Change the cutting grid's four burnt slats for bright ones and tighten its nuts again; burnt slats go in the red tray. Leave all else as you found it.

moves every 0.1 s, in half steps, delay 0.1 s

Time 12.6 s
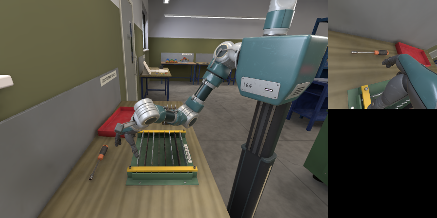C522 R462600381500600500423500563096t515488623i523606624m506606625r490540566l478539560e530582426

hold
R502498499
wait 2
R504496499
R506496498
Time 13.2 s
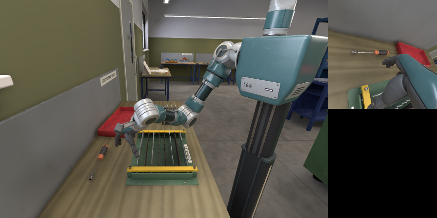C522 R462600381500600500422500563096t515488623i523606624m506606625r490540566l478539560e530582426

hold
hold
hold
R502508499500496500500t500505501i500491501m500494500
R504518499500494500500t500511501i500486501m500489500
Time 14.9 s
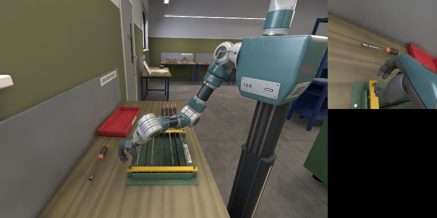C522 R463617381500600500413500549024t515526625i524565625m506566626r490540566l478539560e536585433

R504508499t500502500i500499500m500499500r499500500
Ri500501500r499500500
Rr500500501
Ri500501500
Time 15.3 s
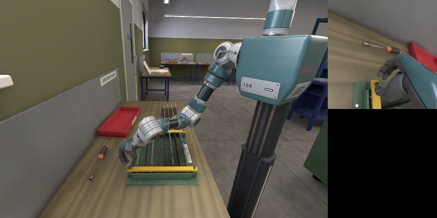C522 R463618381500600500413500549021t515528624i524565625m506564625r490540566l479539559e537585433

R502500501500498500500
R504512505e498498513
R505522509500496500500
R504526507r500500499
R501522504
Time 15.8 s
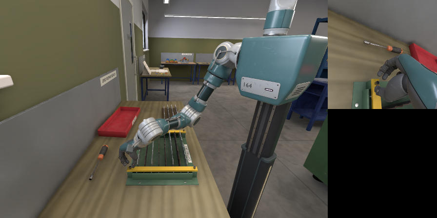C522 R464622383501600500412501547021t515528624i524565625m506564625r490540567l479539559e537585435

R502512499
hold
hold
hold
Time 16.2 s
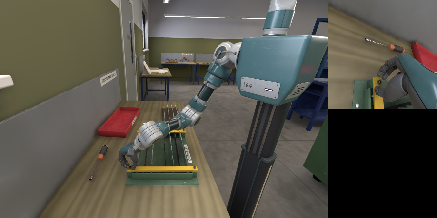C522 R464624383501600500412501547021t515528625i524565625m506564625r490540566l479539559e538585435

R502500501501500502500t500506500i500495500m500495500
R502500501501498502500
Rt500505500i500495500m500494500
R504500499500498500500t500505500i500495500m500494500
Rt500505500i500495500m500494500
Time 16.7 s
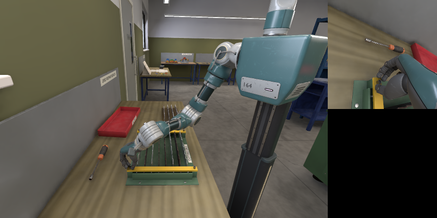C522 R464624383500600500411500546010t515534625i524560625m506559626r490540566l479539559e538585436

R502500499500498500500t500505500i500495500m500494500
R502500499500496500500t500501500i500495500m500495500
R502502499500492500500t500503499i500497500m500499499
R502502499500470500500t500509497i499498499m500497498
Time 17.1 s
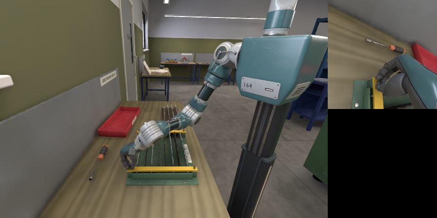C522 R464624383500600500410500544003t515536625i524554626m506553626r490540566l479539559e538585437

R502502501500446500500t501515495i499496498m500495497r500500497l500500498
R501502502500426500500t501517494i498495497m500493496
R501500502500416500500t500516495i498494497r500500497l501500497e476462595
R499500502500418500500m499495497r500500497
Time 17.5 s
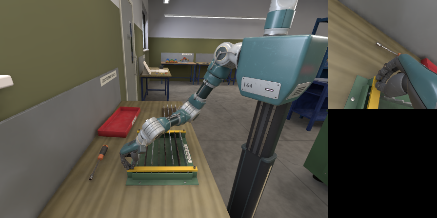C522 R464624383500600500400500502000t517538624i524554625m506552625r490540563l479539557e535581453

R498500501500432500500t498514495m499496498r500500497l501501498
R498500501501460502500i499493497m500498499r500500497l500500498
hold
Rt498515494m500499500r500501497l500500498
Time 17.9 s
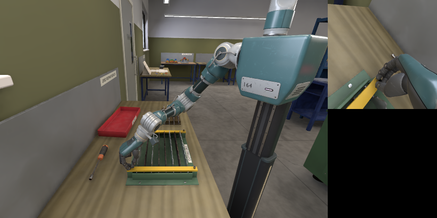C522 R464624383500600500407500463000t517538625i524554625m506550624r490540560l479539554e532575461

hold
R498500501500498500500
R498500501500496500500t498514495r500501498l500501499
R498500501501488502500
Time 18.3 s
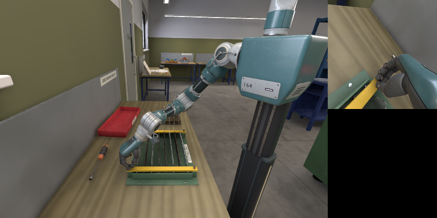C522 R464624383500600500408500462000t516538624i524554625m506550624r490541558l479540553e531575462

R499500498501462502500
R499500498502436499500r499501499l500501499
R499500498500422500500
R499498498500416500500
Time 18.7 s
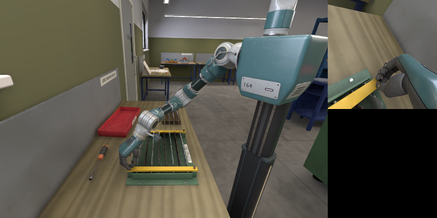C522 R464624382500600501426501433000t516539624i524554625m506550624r490542556l478541551e524566469

R499498498500418500500
R499498498500420500500
R499498498500418500500
R501496498499414498500
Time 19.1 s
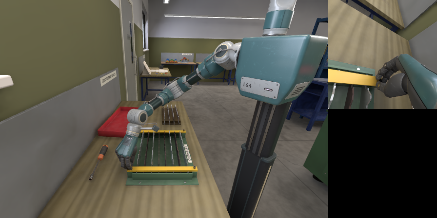C522 R464624382499600501485501401000t516539624i524554625m506551624r490542556l478541551e515557468

R501496496499416498500
R503496495498424499500
R503494495498450501500
hold
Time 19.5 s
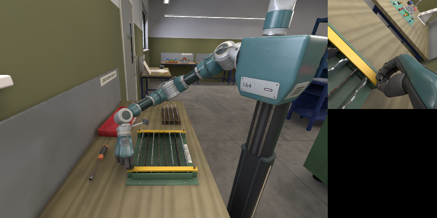C522 R464624382500600500536500407000t516539624i524555625m506551625r490542556l478541551e509557458

R505496496500494500500
hold
hold
R505496496500496500500
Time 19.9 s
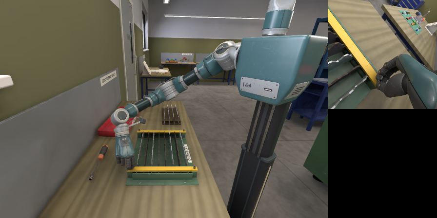C522 R464624382500600500538500408000t515539624i524554625m506551625r490542556l478541551e509557458

R505496496500488500500
R505496496500464500500
R506496498502438499500
R506496498502414499500
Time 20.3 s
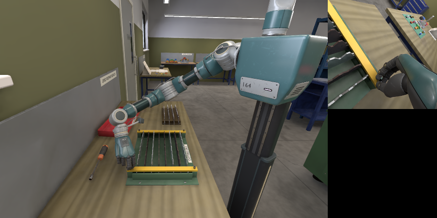C522 R464624382499600500560501420000t515539624i524554625m506551625r490542556l478541551e505556451

R506496498502400499500t498513495i498492497m500498499r500501500
R506494498502396499500
R506494500502396499500
R506494500504396499500
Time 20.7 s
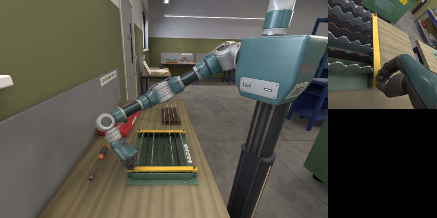C522 R464624381499600499598501482000t514539624i524554625m506552625r490543556l478541551e499552432

R504494501504398499500
R505494503504410499500
R505494503504426499500e494482464
R505494503502454499500
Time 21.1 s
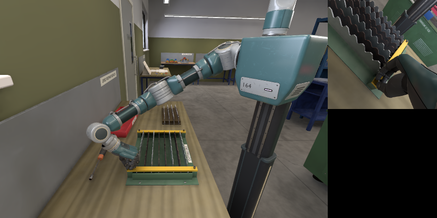C522 R464624381500600500589501547000t514539624i524553625m506552625r490543556l478541551e497549421

hold
R504496505
Rt501514495
R504498501500500500500
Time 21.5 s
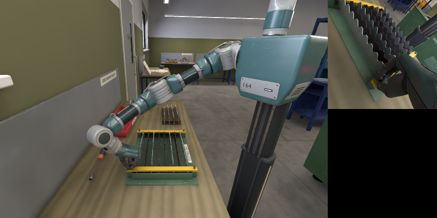C522 R464624381500600499585501553000t513539624i524553625m506552625r490543556l478541551e497548421

hold
R504498501t502513495m500496498
hold
R504498499500500500500
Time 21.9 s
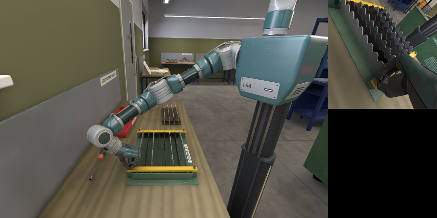C522 R464624381500600498585501553000t513539624i525553625m506552625r490543556l478541551e497548420

hold
Rt503513495i497493497
Ri498495498m500494496
hold
R505498503t502511497i499496499m500496498r500500501l500500501
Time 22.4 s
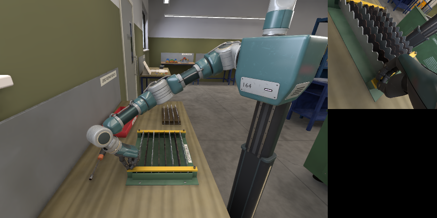C522 R464624381500600498585501553000t514540624i524554625m506550623r490543556l478541551e497548420

R506498505502502501500t501501499i499502500m500505501r500500503l500500503
Rt501492501i501508500m501514503r500498507l501498506
R506500505t501489501i501509500m501516503r500498508l501498506
R504500505502504499500t501489501i500509500m501515503
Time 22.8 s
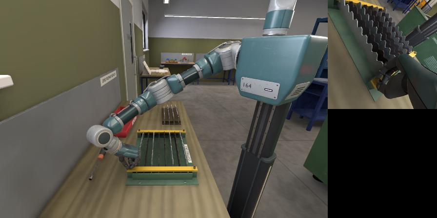C522 R465624381500600499585501553012t515533624i525561625m506560625r490541563l478540557e497548421

R502500501502506499500t500495500i499504500m500505500r500499503l501499502
R501498498500524500500l500500502
R503498497499554502500l500500501
R504498501499580502500m500499500
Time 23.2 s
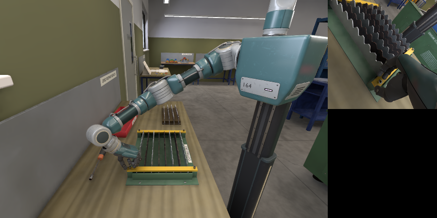C522 R464624381500600500594500534022t515528624i524565625m506565625r490540566l478539559e497549422

R505500503498596501500
R504500501498604501500
R504500499498604501500e519520586
R504498499498604501500
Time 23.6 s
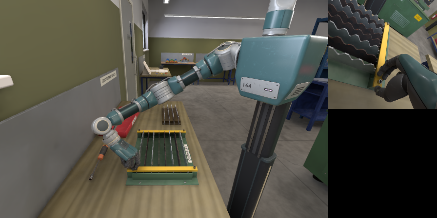C522 R464624382500600501592501461022t515528624i524565625m506565625r490540566l478539559e500553437

R504498499498604501500
R506498498497606503500
R505498496497606503500
R504500499499602502500
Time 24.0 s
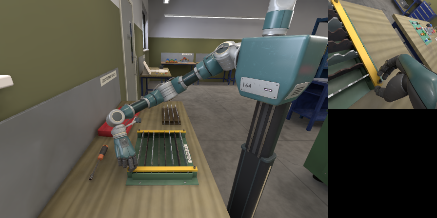C522 R464624382500600501537501407022t515528624i524565625m506565625r490540566l478539559e509557458

R504500499499600502500
R505500496497592503500e544512551
R505500496497584503500
R505500496498580501500e539526518
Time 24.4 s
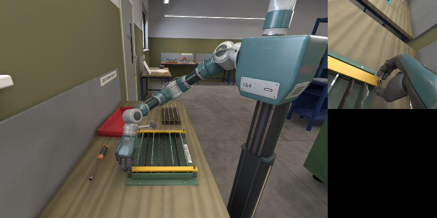C522 R464624382500600500462500407022t515528624i524565625m506565625r490540566l478539559e518559469

R503498497498578501500
R503500495500578500500
R503500497501576502500
R504500499501556502500
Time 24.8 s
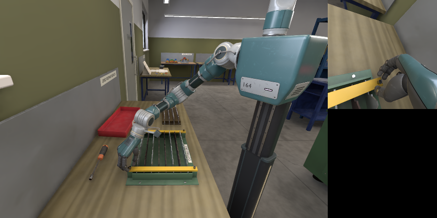C522 R464624382500600500419500442021t515528624i524565625m506565625r490540566l478539559e527569467

R502498499501526502500
hold
hold
R504500499500500500500
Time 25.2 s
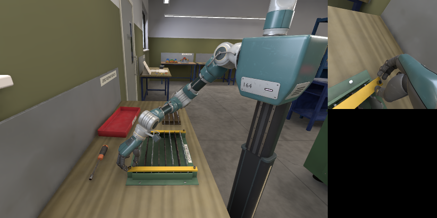C522 R464624382499600500415500447021t515528624i524565625m506565625r490540566l478539559e529571465

hold
Rt500503500i500497500m500497500
R504500499500496500500t500505500i500496500m500495500
R504502499500492500500i500496500m500495500
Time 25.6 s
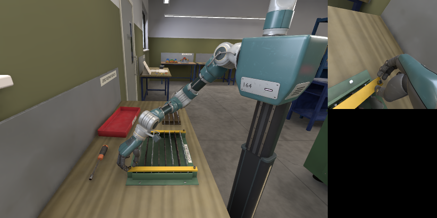C522 R464624382500600500416499446017t515531624i524563625m506562625r490540566l478539559e529571465

R502500501502492499500t500504500i500496500m500495500
R502502499502494499500t500505500i500496500m500495500
R502502499500496500500i500495500m500495500
R504502499500496500500t500505500i500495500m500495500
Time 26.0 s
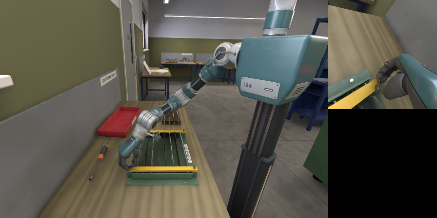C522 R464624382500600500419500442006t515535625i524557625m507556626r490540566l478539559e528570466

R504502499500496500500t500506500i500495500m500500499
R504502499500490500500t500501499i500495500m500501499
R504502499500464500500t500504499i499499500m500497499
R504502499500436500500t500509497i499498499m499492498r500500499l501500499
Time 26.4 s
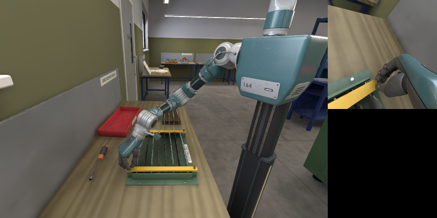C522 R464624382500600500431500427003t516537625i524553626m507556626r490540566l478539559e525567468

R502502501500424500500t501514495i498496497m499490496r500500497l501500497
R502502501500422500500t500515494i499495497e459460502
R502502499500420500500t498514495r500500497l501500497
R502500499499416498500t496513496r500500497
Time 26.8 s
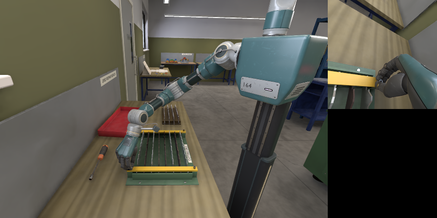C522 R465624382500600501484501401000t520540624i523552624m506554625r490540562l479539556e516558469

R502500499499408498500l500500498
R503498497500402500500t493511496i499497499m500493497r500500497l500500498
R503498497500398500500
R503498497501396498500t492511495r500501497l500501498
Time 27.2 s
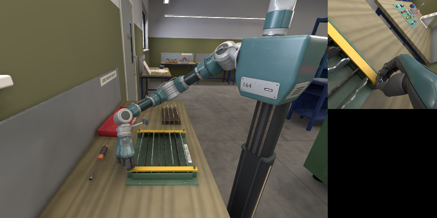C522 R465624382499600500545500411000t520540624i523552624m506554625r490540559l479539554e508557456

R503498497501396498500
R503498497502396499500
R503498497502396499500t492512495i499498499r500501499l500501499
R503498497502396499500
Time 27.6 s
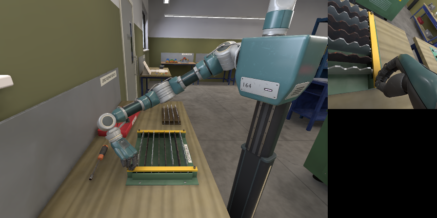C522 R464625382499600500594500467000t519539624i523551624m506554625r490541557l478540552e500553435

R504496499502398499500
R504496499504402499500t491512495r499501499l500501499
R504496499504412499500
R506496498502428499500e495486468
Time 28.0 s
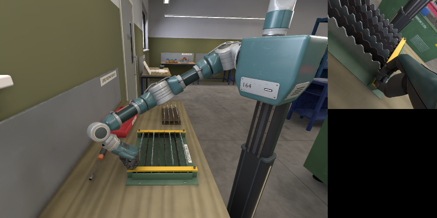C522 R464625382500600499591500542000t517539624i523551624m506555626r490542556l478542551e498550421

R506498498502458501500
R506498498502484501500i500499500r500501500
hold
hold
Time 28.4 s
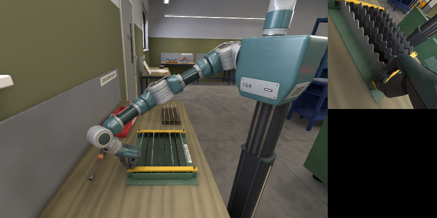C522 R464625382500600500585500553000t516539624i523551624m506555626r490543556l478542551e497548420

Rt495509497m500494497
R506496498500502500500t499503499i499500500m500498499
Rt500499500i500501500m500501500
R506496498500502500500t500499500i500502500m500501500
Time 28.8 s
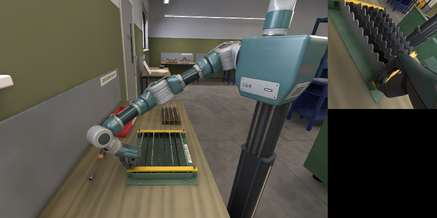C522 R464624382500600500585500552003t517537625i523552624m506557626r490543556l478542551e497548420

R506496498500504500500t499499500i500502500m500502500
R504498499500510500500t499498500i500503500m500502500
R504498499501536502500t499494499i500507500m500507499r500499502l500499501
R504498499499566502500t499492499i501511500m500507499r500498503l500498504
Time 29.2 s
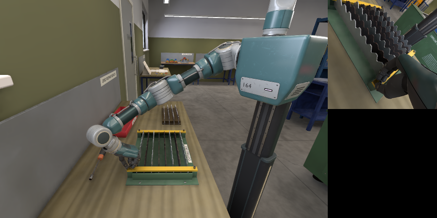C522 R465624381500600500594500535012t516532624i523558624m507562625r490542557l478541552e497549421

R504500501498588501500t499495500i501510501r500498507l501497504
R504500501498598501500i500505501l501499505
R504498501498602501500i500501501e515520577
R504498501498604501500r500500502l501500503
